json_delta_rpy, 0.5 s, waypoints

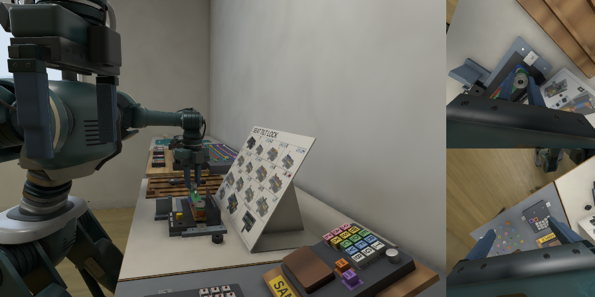R 334 -448 298, 0 0 -100, 0 100 0, 110. L 335 158 78, 0 0 -100, 71 70 0, 27. Base. Camera 518 -736 332, -9 99 -15, 100 9 1

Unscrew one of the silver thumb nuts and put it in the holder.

{"right": {"position": {"x": 0.1, "y": -0.1, "z": -0.2}}, "left": {"position": {"x": 0.4, "y": -0.9, "z": 0.1}, "rotation": {"roll": -0.5, "pitch": 0.1, "yaw": 59.9}, "grip": 0.00}}
